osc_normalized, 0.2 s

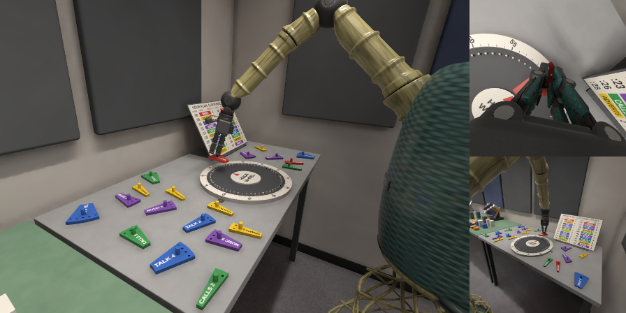R 817 -245 91, 23 13 -96, 46 -89 -1, 11. Camera 353 644 417, 36 -87 -33, -92 -40 5

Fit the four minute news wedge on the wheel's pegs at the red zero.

[-0.129, -0.003, -0.050, 0.001, -0.001, 0.093, 1.00]
